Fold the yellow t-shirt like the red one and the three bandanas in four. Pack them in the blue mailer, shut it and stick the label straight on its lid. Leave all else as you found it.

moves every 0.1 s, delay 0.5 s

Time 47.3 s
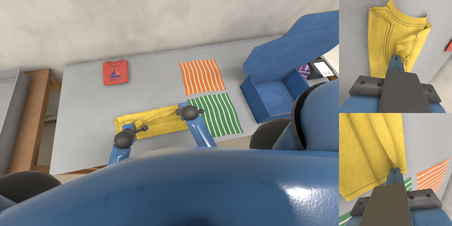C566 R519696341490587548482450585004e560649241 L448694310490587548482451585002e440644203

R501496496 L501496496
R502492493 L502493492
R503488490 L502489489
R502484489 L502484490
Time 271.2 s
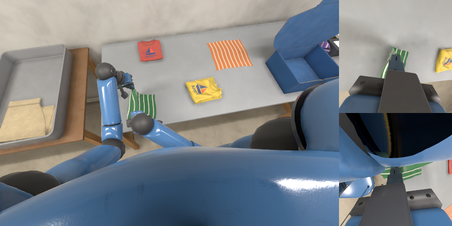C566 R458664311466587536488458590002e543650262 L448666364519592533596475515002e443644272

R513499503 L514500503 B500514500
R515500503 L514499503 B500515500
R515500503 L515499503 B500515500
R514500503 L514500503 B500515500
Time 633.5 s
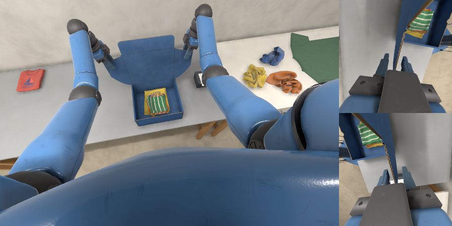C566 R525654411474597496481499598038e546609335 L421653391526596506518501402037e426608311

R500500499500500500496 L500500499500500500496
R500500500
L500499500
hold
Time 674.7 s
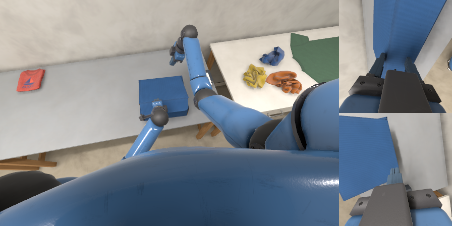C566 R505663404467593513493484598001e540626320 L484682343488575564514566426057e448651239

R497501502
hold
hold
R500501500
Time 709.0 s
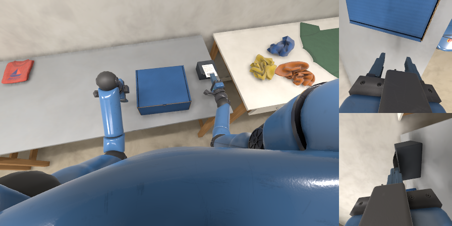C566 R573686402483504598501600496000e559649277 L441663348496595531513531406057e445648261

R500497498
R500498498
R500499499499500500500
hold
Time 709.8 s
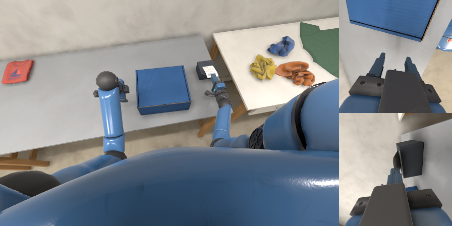C566 R573684399483505598501600495000e557650273 L441663348496595531513531406057e445648261

R501495498
R501492497499500499500
R500488495498500499500
R500484494
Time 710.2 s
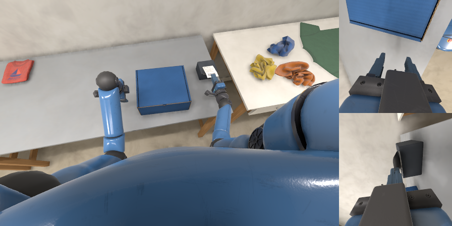C566 R573684399482506598501600494000e557650273 L441663348496595531513531406057e445648261

R499481493498500500500
R497479492498500500500
R495478492498500500500
R493479492498500500500
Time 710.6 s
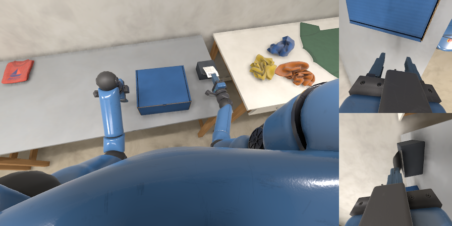C566 R574682399482506598501600494000e557650271 L441663348496595531513531406057e445648261

R490480492498500499500
R488480492
R487482491499500500500
R485484491498500500500
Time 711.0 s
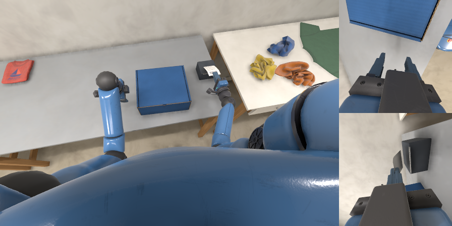C566 R573674396483510598502600491000e555651265 L441663348496595531513531406057e445648261

R482486491
R481488491499500500500
R480491491
R479492492499501500500
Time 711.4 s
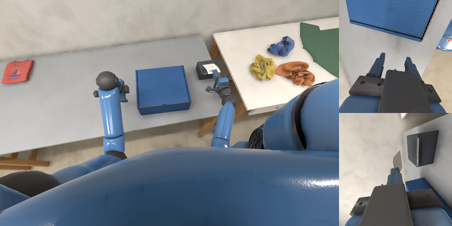C566 R569666393483513598503599488000e552651260 L441663348496595531513531406057e445648261

R478492492
R478493492499500500500
R478494492499500500500
R478495492
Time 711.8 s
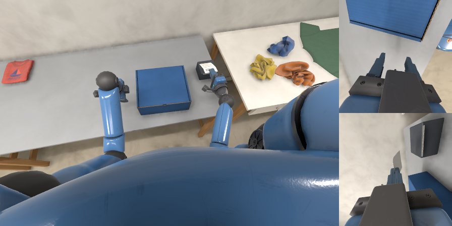C566 R563659389483515597503599485000e551651254 L441663348496595531513531406057e445648261

R477496492499500500500
R477496492
R477496492499501500500
R477498493
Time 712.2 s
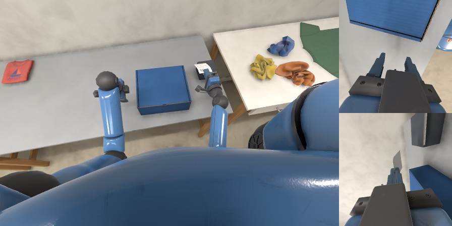C566 R552656384484517597503599484000e550650248 L441663348496595531513531406057e445648261

R477498493499500500500
R477499493
R477499493499500500500
R477499494499500500500
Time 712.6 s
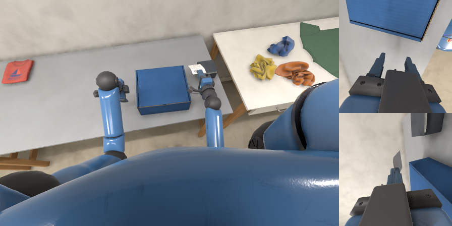C566 R542653381485518597503598482000e552650244 L441663348496595531513531406057e445648261

R477500494498500500500
R477499493
R477499493499501499500
R477499493499501499500
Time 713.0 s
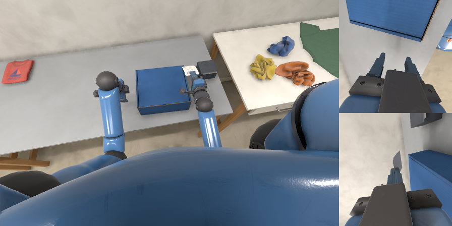C566 R532653378486519597503598481000e555649243 L441663348496595531513531406057e445648261

R476500494499500500500
R476500494498500500500
R477500494
R477500494
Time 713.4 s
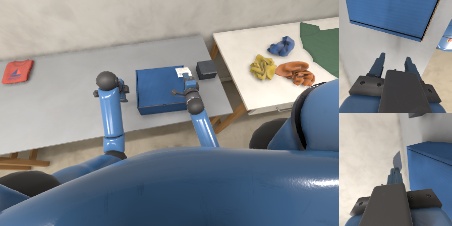C566 R522652375486521597503598479000e557650244 L441663348496595531513531406057e445648261

R476501494
R476501495
R477502496
R479502497
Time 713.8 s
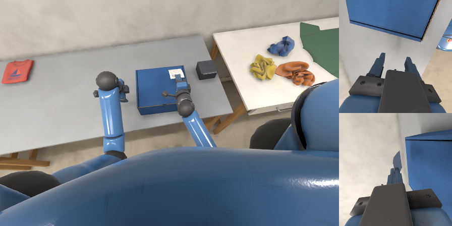C566 R511652372487524596504597477000e558650247 L441663348496595531513531406057e445648261

R482503498
R485502499
R489502499
R493502499
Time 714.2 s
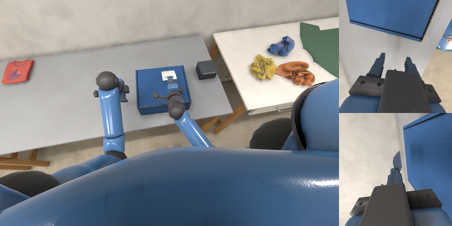C566 R501653370487524596504597476000e558650251 L441663348496595531513531406057e445648261

R496501500
hold
hold
hold
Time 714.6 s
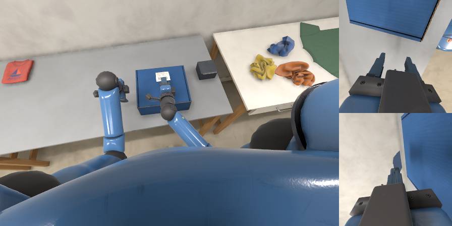C566 R493654369487524596504597476000e555651255 L441663348496595531513531406057e445648261

hold
hold
hold
R501499499
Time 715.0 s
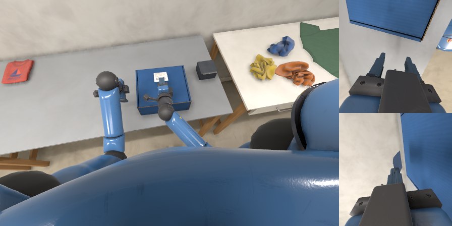C566 R491654369487524596504597476000e554651256 L441663348496595531513531406057e445648261

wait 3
R500501500499500500500 L501500502500500500497
R500503500 L502500505
R500505500499500500500 L504500509499501500500
R501507500498500500500 L506500512498501500500
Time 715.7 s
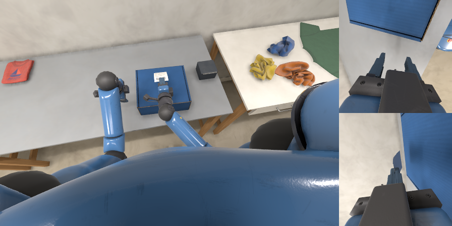C566 R491654368487524596504597476000e554651256 L441663348496595531513531406057e445648261

R502509500498500500500 L508500515497500500497
R502510501498500499500 L509500517
R501511501497500499500 L510500518498500499497
R500511501496500500500 L511501517497500499500
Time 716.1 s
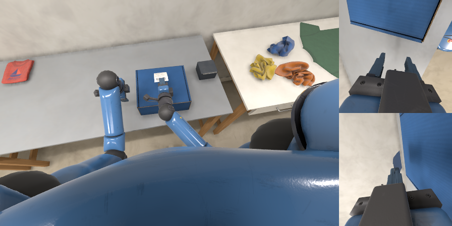C566 R491655368487525596504597475000e554651256 L441663349496595531513531406057e445647262

R500511502495500500500 L512500517497500500497
R500510502494500499500 L513500516498500500500
R500510500494500499500 L513501515498500499497
R500511498494500499500 L514501515497500499500
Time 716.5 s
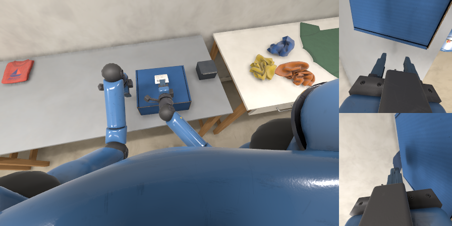C566 R491659369487528595504596473000e555651256 L444664355496596527513528405051e446645269

R500511497495500499500 L514501515497500500497
R501511496495500499500 L515501514497500500500
R501511496494500499500 L515502513497501499497
R500511496493500500500 L515502513497500499500
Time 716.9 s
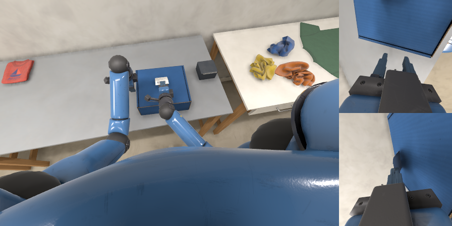C566 R491664369488536593505593465000e553651257 L450664364497597523513523404042e448641277

R500510497493500500500 L516502512497500500497
R500508497494500499500 L517502511497500500500
R501506498496500499500 L518502510497500499497
R501503499498500499500 L519503508496500499500
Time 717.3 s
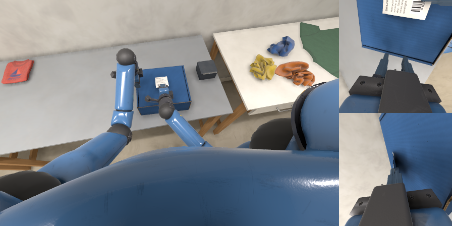C566 R492669368488543589506590457000e553651257 L457665370498598518513518402036e451637285

R501501499 L519503506497500499500
R500500499499501500500 L520503505497500499500
L521504504497500500500
R500499500500500500500 L520504504497500500500
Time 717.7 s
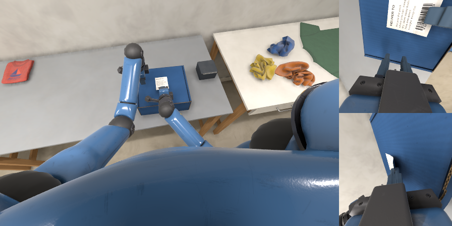C566 R492673367489552585507586449000e552651258 L464666375498599513513513402030e454632292

L519505504497500499500
L519506504497500499500
R500500500 L519506504
L519506504498500500500
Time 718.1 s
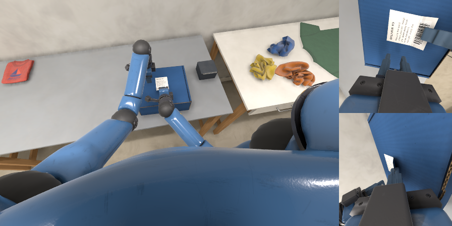C566 R492674367489553584507585447000e552651258 L473668378499600507513507401030e458627297

L517506503
L515505502499500499500
L510505500
L506503500
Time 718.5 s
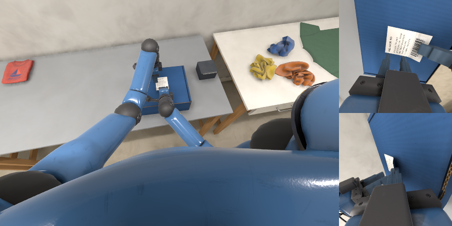C566 R492674367489553584507585447000e552651259 L481670380500600503513503401030e462622301

hold
L501500500
hold
hold
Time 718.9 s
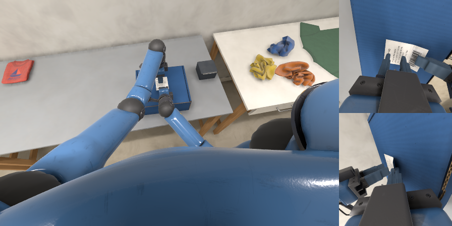C566 R492674367489553584507585447000e552651259 L488673381500600500513500401030e465618304

L501503499
L501506499
L501506499
L501505499
L501505499
L501504500
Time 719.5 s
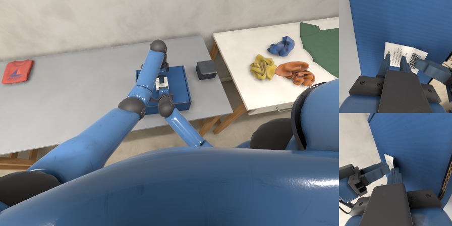C566 R492674367489553584507585447000e552651259 L489674381501600500513500401030e466617305

L500502500
hold
L500501500
hold
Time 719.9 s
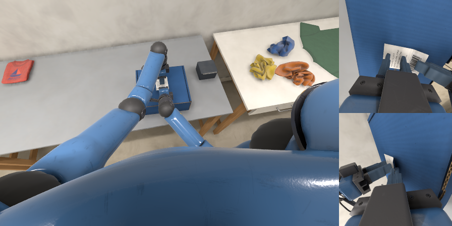C566 R492674367489553584507585447000e552651259 L490676381501600500513500401030e466618304

hold
hold
R500499500500500500513
hold
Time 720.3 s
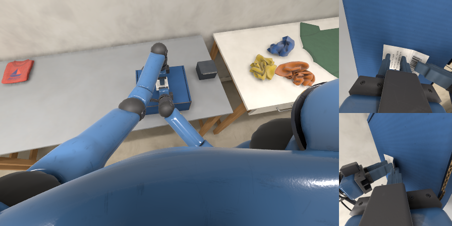C566 R492674367489554584507584447000e552651259 L490677381501600500513500401030e467618304

hold
R500499499501500500500
hold
hold
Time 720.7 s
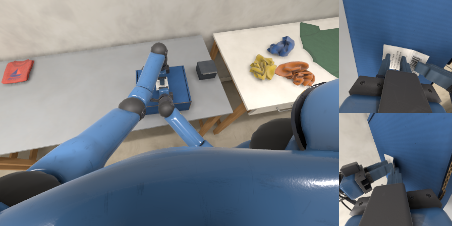C566 R492674367489553584507585447000e552651259 L490677381501600500513500401030e467618304

hold
R500499501
R500498501
R500498501
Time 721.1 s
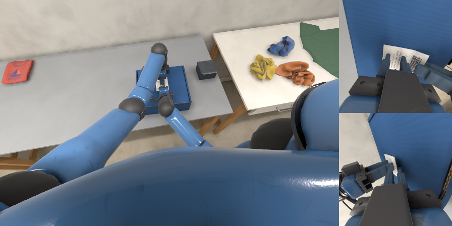C566 R492674367489553584507585447013e552651259 L490678381501600500513500401030e467618304

hold
hold
R500499499
R500498498
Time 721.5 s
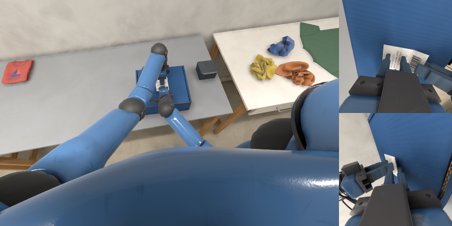C566 R492674367489553584507585447013e552651259 L490678381500600501513500401030e467618304

R500497495
R500496492
R501494490
R503491489
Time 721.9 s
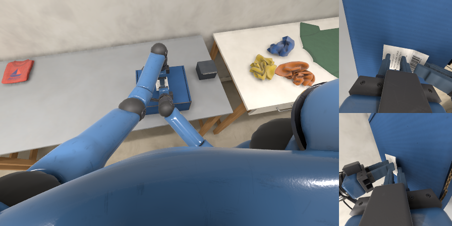C566 R492673367489553584507585447013e552651259 L490678381500600500513500401030e467618304

R504490488
R507490489
R509490491
R511491492
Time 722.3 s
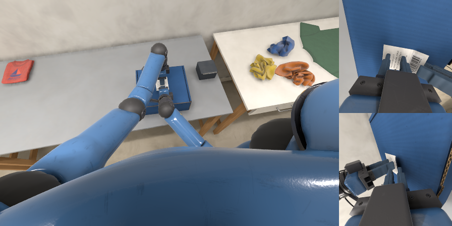C566 R492672365489553584507585447013e553651258 L490678381501600500513500401030e467618304

R512491494
R514493497
R515493499
R515494500
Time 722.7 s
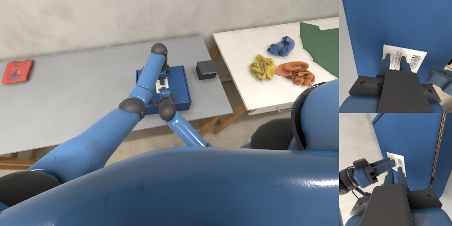C566 R494668360489553584507585447013e556651255 L490678381501600500513500401030e467618304

R515495501
R515495501
R516495501
R516497501
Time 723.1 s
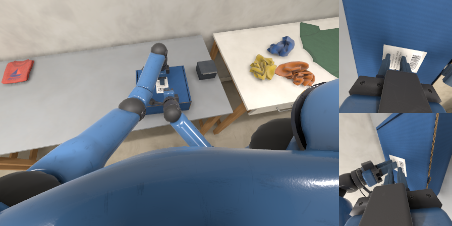C566 R499664357489553584507585447013e559650251 L490678381501600500513500401030e467618304

R516497502
R516497502
R516498502
R516498503
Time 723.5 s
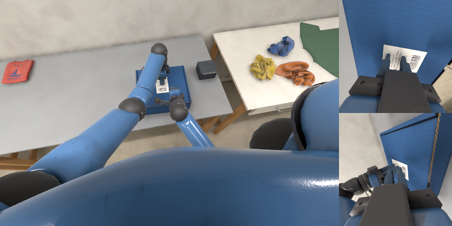C566 R506662357489553584507585447013e561650247 L490678381500600500513500401030e467618304

R516498503
R516499502
R515499502
R514499503
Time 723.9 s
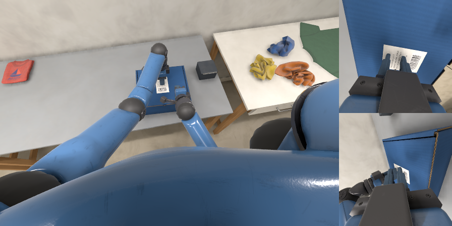C566 R513661358489553584507585447013e561649244 L490678381500600500513500401030e467618304

R511499503
R507500502
R504500501
hold
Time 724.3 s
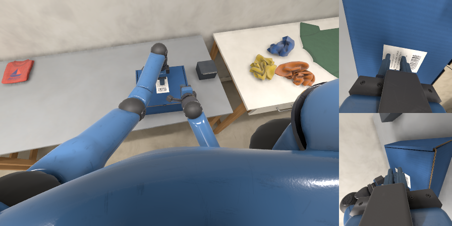C566 R520660359489553584507585447013e561649240 L490678381500600500513500401030e467618304

hold
hold
hold
L500501500502500501500
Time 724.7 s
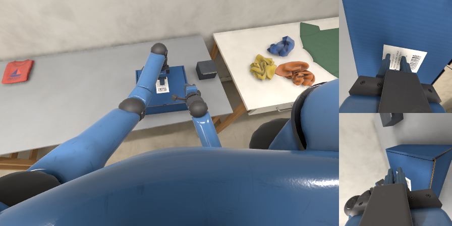C566 R525660360489553584507585447013e559648239 L490678381500600500513500401030e467618304

L500501500503500501500
L500501499503500500500
L500502499
L500503499
L500503500
